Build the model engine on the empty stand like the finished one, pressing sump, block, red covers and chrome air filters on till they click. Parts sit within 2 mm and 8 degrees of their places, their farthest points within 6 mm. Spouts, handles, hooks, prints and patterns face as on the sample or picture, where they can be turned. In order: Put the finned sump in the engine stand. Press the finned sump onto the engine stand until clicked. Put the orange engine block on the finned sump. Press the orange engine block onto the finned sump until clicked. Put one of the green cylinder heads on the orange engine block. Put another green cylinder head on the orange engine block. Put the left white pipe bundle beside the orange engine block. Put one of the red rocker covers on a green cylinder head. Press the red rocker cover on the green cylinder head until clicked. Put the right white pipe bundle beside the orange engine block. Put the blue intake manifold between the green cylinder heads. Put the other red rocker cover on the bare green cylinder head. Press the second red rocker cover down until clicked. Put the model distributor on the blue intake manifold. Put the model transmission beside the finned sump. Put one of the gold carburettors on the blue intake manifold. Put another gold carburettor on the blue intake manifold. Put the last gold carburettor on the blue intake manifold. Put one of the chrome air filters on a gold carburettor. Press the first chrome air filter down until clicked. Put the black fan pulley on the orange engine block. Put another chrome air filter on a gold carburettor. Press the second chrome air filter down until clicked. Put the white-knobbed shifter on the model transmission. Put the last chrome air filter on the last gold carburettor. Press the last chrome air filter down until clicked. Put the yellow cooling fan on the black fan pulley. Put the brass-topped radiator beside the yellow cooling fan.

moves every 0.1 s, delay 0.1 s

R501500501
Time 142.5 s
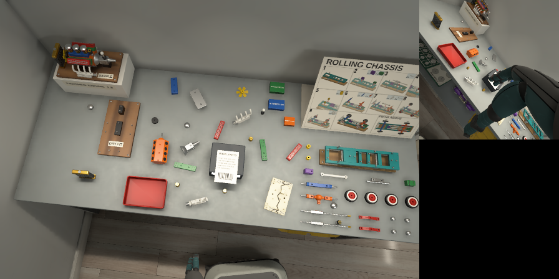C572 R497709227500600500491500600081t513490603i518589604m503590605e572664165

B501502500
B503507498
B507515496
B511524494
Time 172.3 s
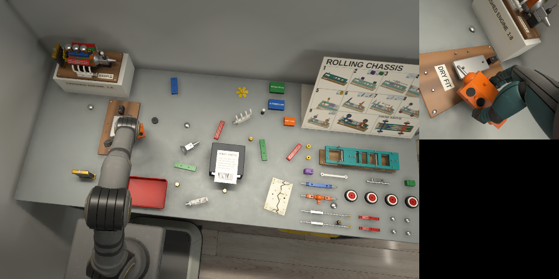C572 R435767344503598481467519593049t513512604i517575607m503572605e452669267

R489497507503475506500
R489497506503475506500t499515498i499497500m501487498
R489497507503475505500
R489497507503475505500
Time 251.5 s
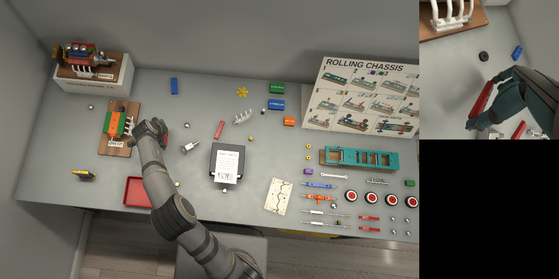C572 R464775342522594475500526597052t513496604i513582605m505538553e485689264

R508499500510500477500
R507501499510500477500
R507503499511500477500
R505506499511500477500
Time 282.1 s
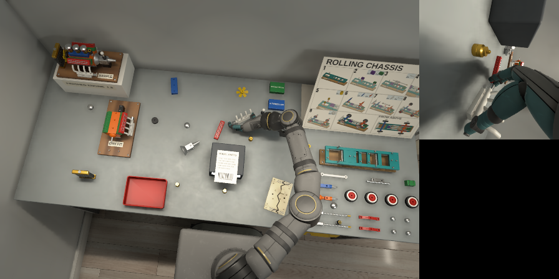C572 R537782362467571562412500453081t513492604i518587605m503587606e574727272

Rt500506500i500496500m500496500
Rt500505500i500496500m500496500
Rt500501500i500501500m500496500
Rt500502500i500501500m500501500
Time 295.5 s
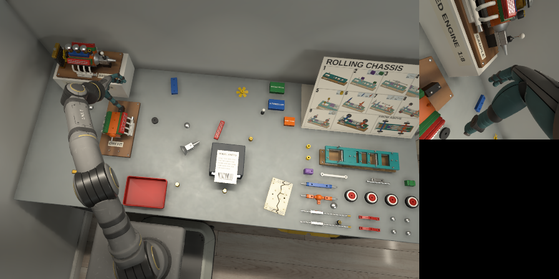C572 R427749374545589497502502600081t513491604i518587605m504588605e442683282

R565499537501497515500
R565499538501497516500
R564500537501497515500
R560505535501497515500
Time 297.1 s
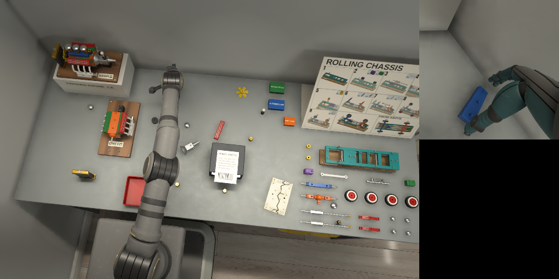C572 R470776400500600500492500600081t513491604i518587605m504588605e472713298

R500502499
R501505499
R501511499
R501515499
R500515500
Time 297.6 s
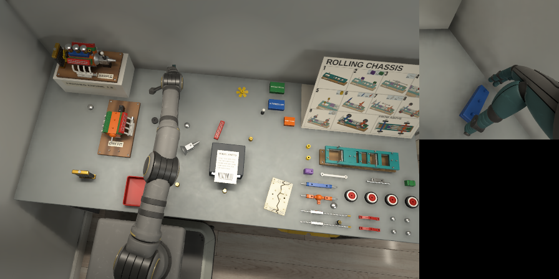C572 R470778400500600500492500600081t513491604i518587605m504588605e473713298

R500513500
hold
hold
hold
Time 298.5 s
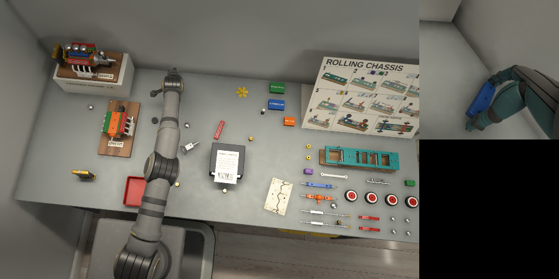C572 R470782400500600500492500600074t513497605i518583606m504584605e472716298

Rt500504500i500496500m500495500
Rt500504500i500495500m500495500
Rt500499500i500498500m500495500
Rt500505500i500499500m500499500
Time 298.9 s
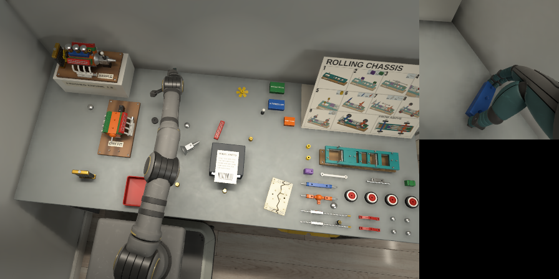C572 R470782400500600500492500600067t513500605i518580605m504580605e472716298

Rt500512501i500496501m500498500
Rt500517500i500492501m500497500
hold
Ri499490501m500494500
hold
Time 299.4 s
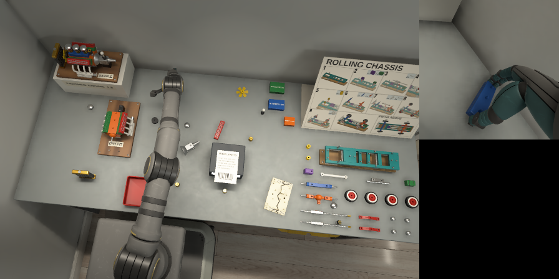C572 R470782400500600500492500600065t513502605i518580605m504580605e472716298

hold
R500494499
R500487499
R501472500500501500500
R500458499
R498448497500502500500
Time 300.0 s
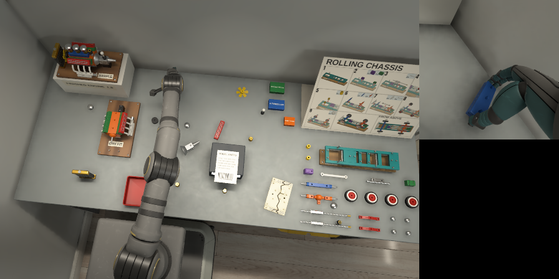C572 R470779400500600500492500600065t513502605i517579606m503580605e472714298

R493446493500502500500e501465489
R483455484500503500500
R472467474500504500500
R461480464500504500500
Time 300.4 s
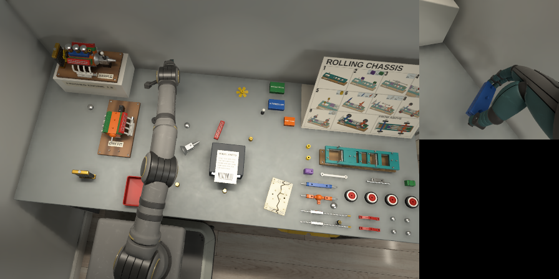C572 R468763398500600500495500600065t513502604i517579606m503580605e472703295

R456489458500504500500
R453495454499504500500
R452497453499504500500
R451498452499505500500
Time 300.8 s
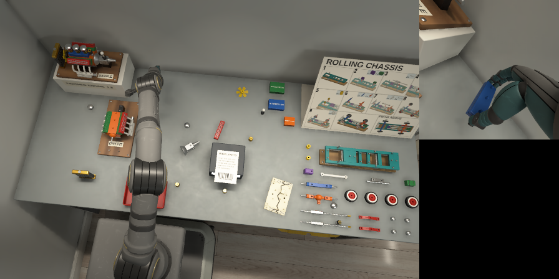C572 R456758388500600500499500600065t513502604i517579606m503580605e467686286

R451497453499505500500
R451497453499505500500
R451497453499504500500
R451498454499504500500
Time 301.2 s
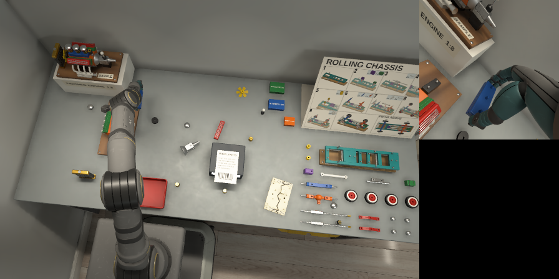C572 R439757371500600500504500600065t513502604i517579606m503580605e456675277

R453499456500504500500
R460503462500504500500
R469507470
R481509481
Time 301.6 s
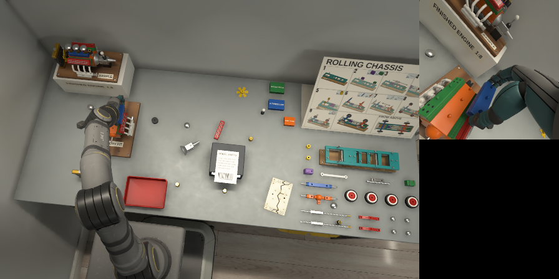C572 R423757357500600500509500600065t513502604i517579606m503580605e447669267

R490509491499501500500
hold
hold
hold
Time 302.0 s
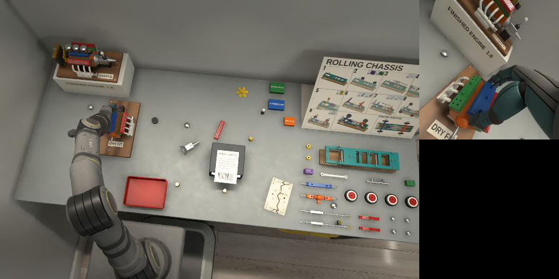C572 R418760352501600499511501599065t513502604i517579606m503580605e444669266

R501500500
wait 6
R502500501501499501500
R502501501
R502502501501499501500
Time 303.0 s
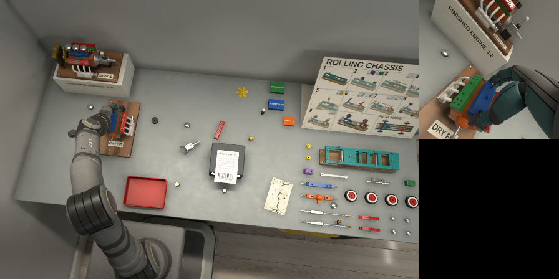C572 R418760352500600500510500599065t513502604i517579606m503580605e444669266

R501503500
hold
R501503500
R501503500
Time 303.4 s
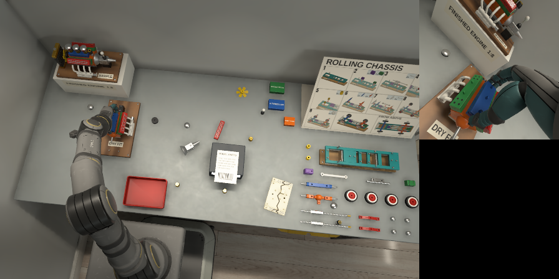C572 R418761352500600500509500600065t513502604i517579606m503580605e444669266

R501505500
R501506500
R501506500
R501505500
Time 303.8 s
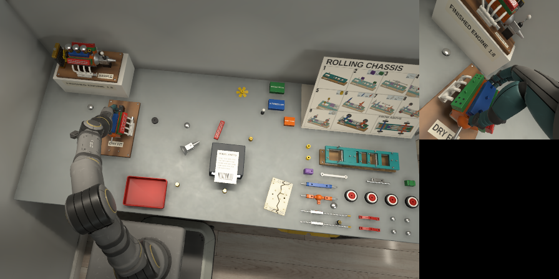C572 R418762352500600500509500600065t513501604i517579606m503580605e443670267

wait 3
Rt500511501i501493501m500496500
R501500500t500504500i500498500m500499500
Rt500499500i500501500m500501500
Rt500499500i499501500m500501500
Rt500498500i500502500m500502500
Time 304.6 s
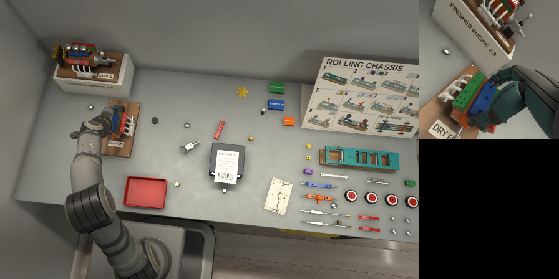C572 R418763352500600500510500600068t513500604i518580605m503581605e443670267

Rt500498500i500502500m500503500
Rt500494500i500506500m500505500
Ri500506499m500503500
Ri500506499m500502500
R501499501i500502499
R501495500i500499500
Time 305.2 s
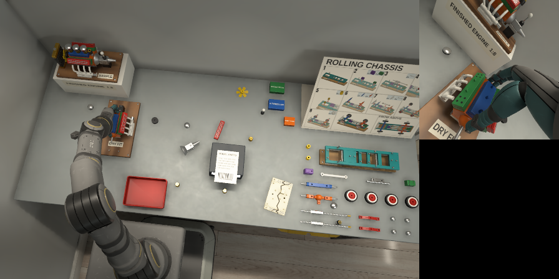C572 R418763352500600500509500600080t513493604i518588605m503585605e443670267

R501490500i500497501
R501485500
R501485500
R501488500
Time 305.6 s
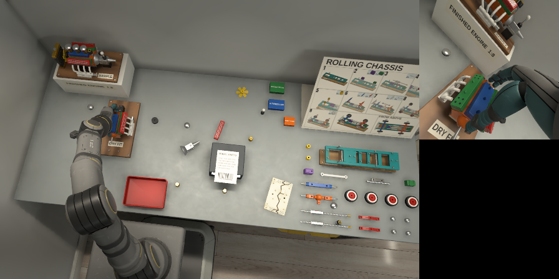C572 R418761352500600500509500600080t513493604i518586605m503585605e444669266

hold
hold
hold
hold
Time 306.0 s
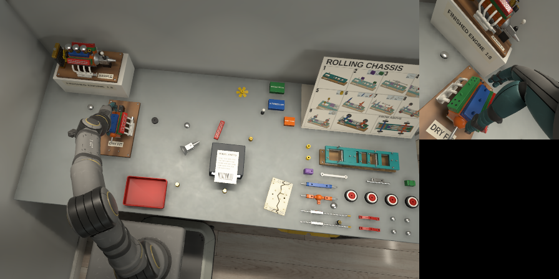C572 R418758352500600500509500600080t513493604i518586605m503585605e445668265

R507499501500498500500t500506500i500495500m500494500
R514498501499495499500t500512500i500489500m500489500
R528498501496490497500t500512500i500489500m500488500
R541498501494486495500t500511500i500490500m500488500
R553499501492482494500t500510500i500490500m500489500
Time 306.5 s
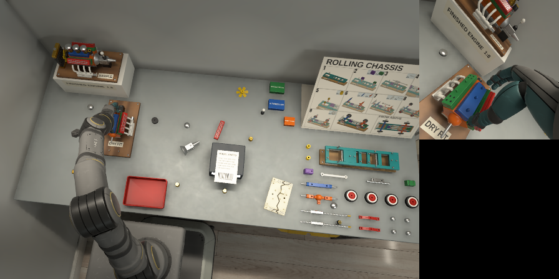C572 R421758352500600500507500600064t513501605i518578606m503578605e447668265

R559500501492479493500t500505500i500497500m500498500
R563501501492477494500t500501500m500499500
R566501502492476495500t500503500i500497500m500498500e548506506
R569501502492476496500t500504500e552510506
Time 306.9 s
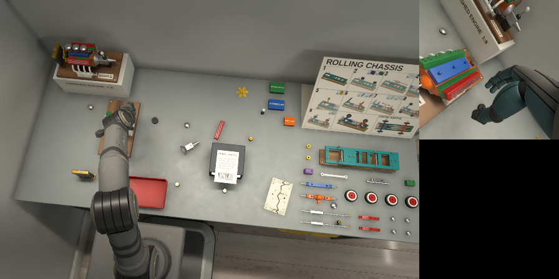C572 R439758352509599491484510598046t513511605i518569606m503569605e458668266

R571501502492476497500t500501500i500499500m500498500
R571501501493475499500t500501500i500499500m500499500
R572501500495475501500i500499500
R573501500496475503500
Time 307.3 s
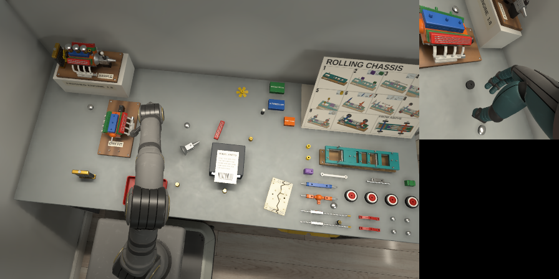C572 R461758353516598486460520589041t513513605i518567606m503566605e475671268

R573501500498475505500
R572501500499475506500
R571501500501476507500
R570501499502476508500
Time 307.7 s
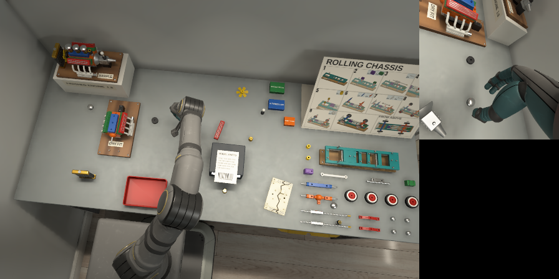C572 R482759353516598486439521576040t513513605i518566606m503566605e491680268

R567503499503477509500
R560510499504477509500
R551520499505479509500
R536534499505482508500
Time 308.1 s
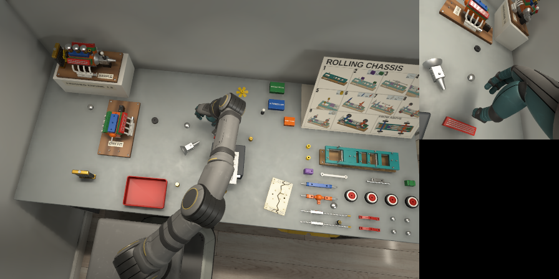C572 R506760353508599493417511555040t513513605i518566606m503566605e503695271

R522543499505485506500
R510542500504489504500
R504533500502493502500
R501519500
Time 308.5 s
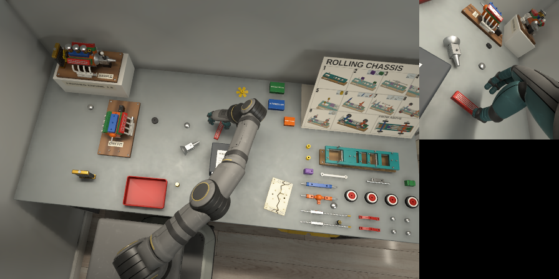C572 R515771353501600499408501539040t513513605i518566606m503566605e506711277

R500509500
hold
hold
hold
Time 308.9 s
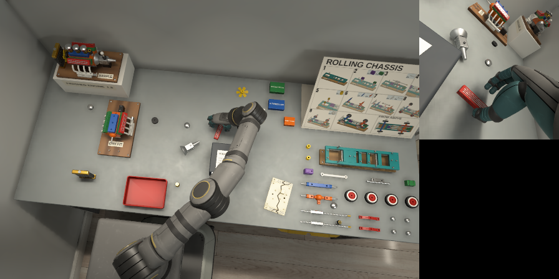C572 R515777353500600500407500536040t513513605i518566606m503566605e506715278

hold
hold
R499499500
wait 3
R499508500t500503500i500496500m500497500
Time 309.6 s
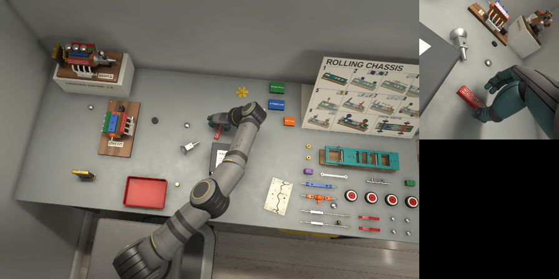C572 R515776353500600500407500536040t513513605i518566606m503566605e506715278

R499516499500499500500t500505500i500494500m500495500
R499519499t500505500i500494500m500495500
R500516500t500505500i500494500m500495500
R500510500t500505500i500494500m500495500
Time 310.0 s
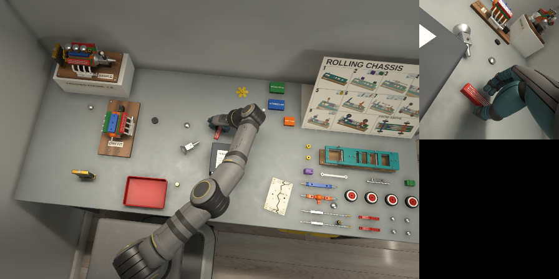C572 R515781353500600500406500535031t513517605i518560606m504561605e506716278

Rt500505500i500494500m500495500
Rt500505500i500493500m500495500
Rt500505500i500493500m500495500
R500500500t500505500i500493500m500495500
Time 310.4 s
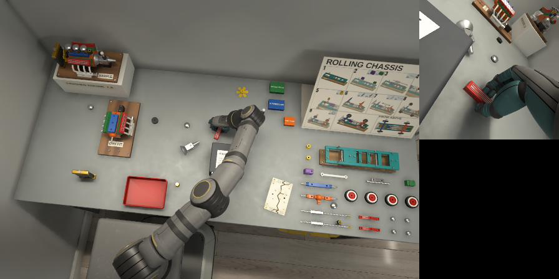C572 R515783353500600500406500535019t513523605i518553606m504555605e506718279

Rt500505500m500495500
Rt500500499i500499499m500495500
Rt500503499i500497499m500499500
Rt501509498i500492498m500499499
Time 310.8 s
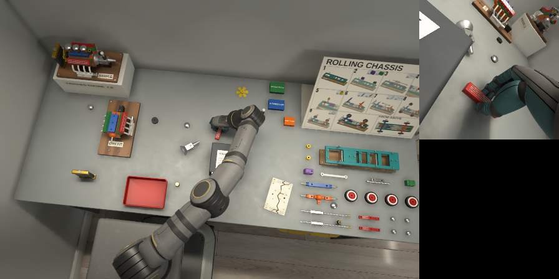C572 R515783353500600500406500535015t513523605i518550606m504551606e506718279

Rt501515496i499490497m500498498
Rt501518495i499488496m500496498
hold
Rt502516495
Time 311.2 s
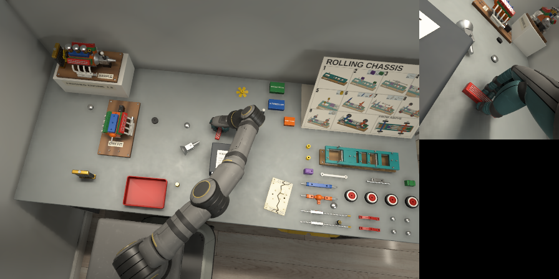C572 R515783353500600500406500535012t512525605i518549606m503551605e506718279

Ri499488495
R500497500
R500491500
R500478500500500499500
R500463500500499498500
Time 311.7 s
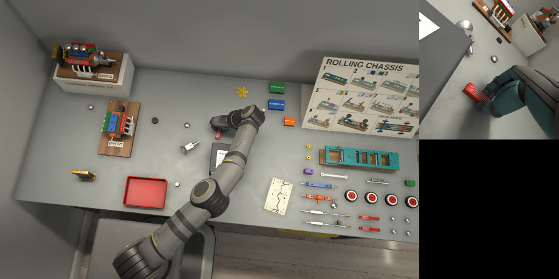C572 R515782353500600500406500535012t512525605i517549606m503551605e506717279

R499449500500499496500
R497440500499499494500
R489441500498498493500
R477450500498498492500
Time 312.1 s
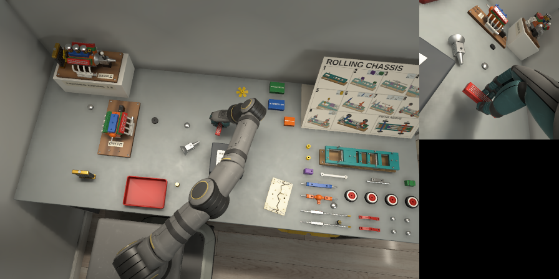C572 R515768353504600500406504535012t512525605i517549606m503551605e505709277

R462465501498497491500
R447480501498498489500e485460489
R436491501497497488500
R429497501497497488500
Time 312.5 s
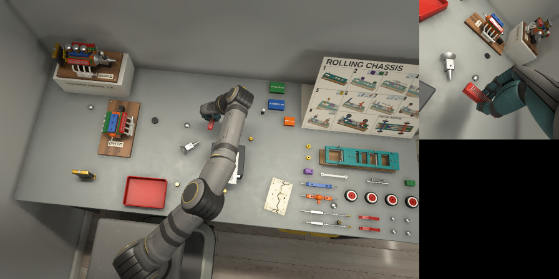C572 R505755353514599498406514532012t512525605i517549606m503551605e501696275

R427499502498497489500
R427500502498497489500
R427500502498498489500
R427500501498497488500
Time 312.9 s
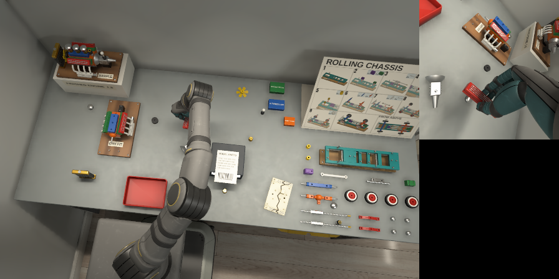C572 R483754353527596496408527529012t512525605i517549606m503551605e492686274

R427500501498497488500
R427500501498497488500
R428500501497497489500
R428500502498497489500
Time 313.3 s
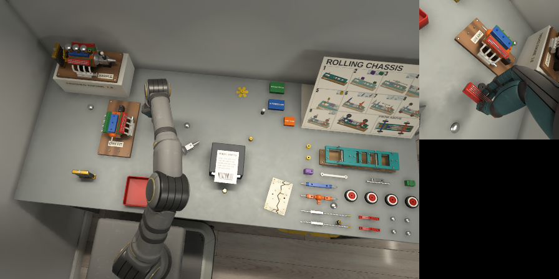C572 R460754354540591494412540525012t512525605i517549606m503551605e480682279

R428500502498497489500
R428501502498497488500
R427500501498497488500
R428501501498498488500
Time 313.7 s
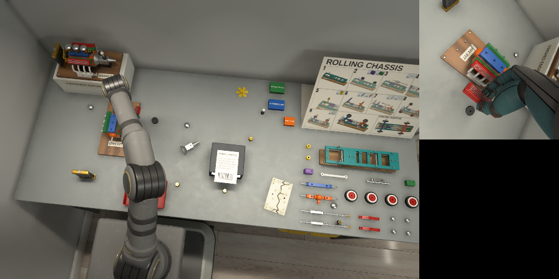C572 R440754354550586493416550521012t512525605i517549606m503551605e466684285

R430502501498498489500
R435506502498497489500
R448513501498497490500
R466521499499498492500
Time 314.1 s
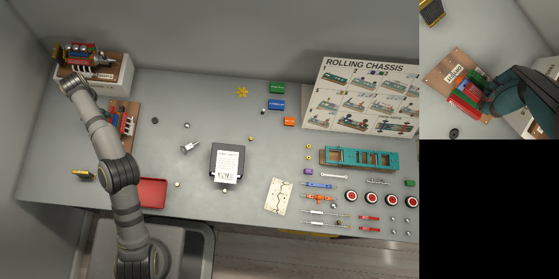C572 R414755355563578493424563517012t512525605i517549606m503551605e447693291

R484522499499499495500
R498518499500499497500
R503511500
R504506499
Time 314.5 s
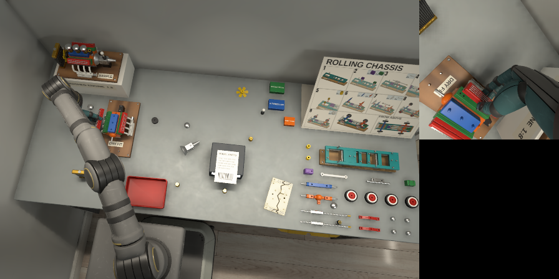C572 R405760355568573493429568515012t512525605i517549606m503551605e437702293

hold
hold
hold
hold
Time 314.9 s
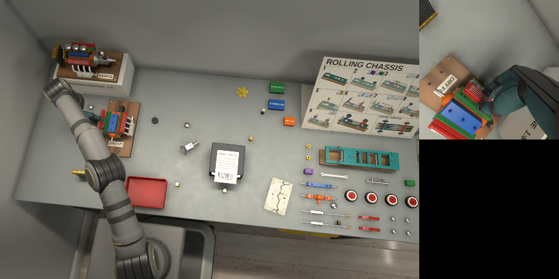C572 R406763354569572493429569515012t512525605i517549606m503551605e438702293

hold
R502499500
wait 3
R502500500499500502500
R502500500498500503500
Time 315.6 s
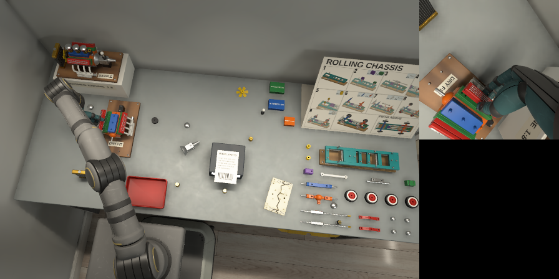C572 R407763354569572493429569515012t512525605i517549606m503551605e438701293

R503501500
R503501500499500502500
R503501499
R503501499
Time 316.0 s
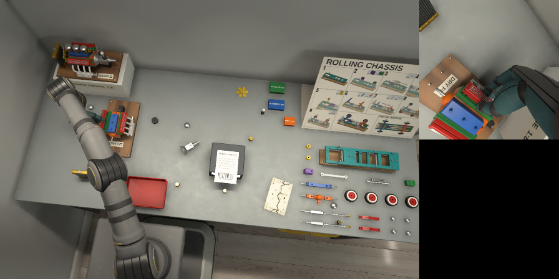C572 R407763354567574492427567514012t512525605i517549606m503551605e439702294

R503501499
R503502500
R504502500
R504502500
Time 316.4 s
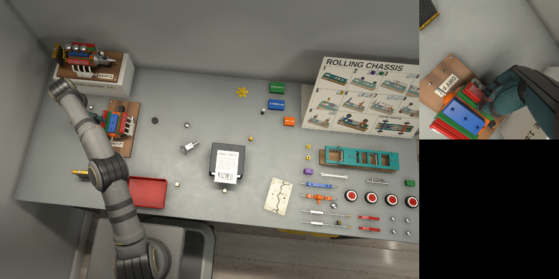C572 R408764354567574492427567514012t512525605i517549606m503551605e440701294

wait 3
Rt503513497i500490497
Rt502511497i500491497m500497499
Rt502509498i500492498m500498499
Ri500492498
Rt502508498i500493498
R501500500m500498499
Rt501507498
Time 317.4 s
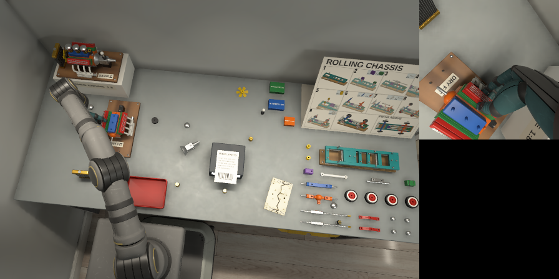C572 R408764354567574492427567514013t513525605i518549606m503551605e441701294

hold
Rt501504499i500497499m500499500
Rt500501500i500501500m500500501
Rt500499500m500501500
Rt500499500i500502500m500502500
Rt500498500i500502500m500503500
Rt500497500i500503500m500503500
Rt500493500i500511499m500508500
Rt500495500
Rt500497500i500507499
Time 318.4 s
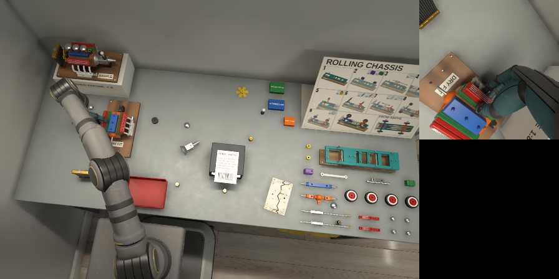C572 R408764354567574492427567514020t512521605i518553607m503555605e441701294

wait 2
Rt500501500
hold
Ri500499500
R499497500
R495494500
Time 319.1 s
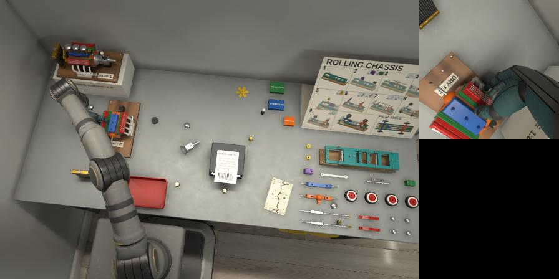C572 R408764354567574492427567514031t512518605i518561605m503561605e441701294

R492491500
R490489501
R492491501
R495494500
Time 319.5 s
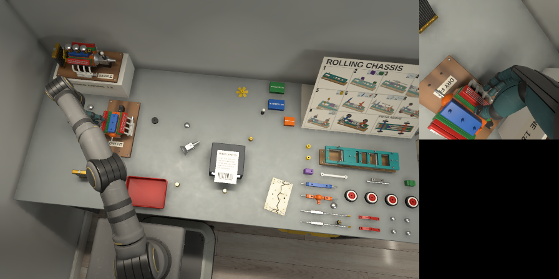C572 R406762354567574492427567514030t512518605i518560605m503561605e439702293

hold
R500498500
hold
hold
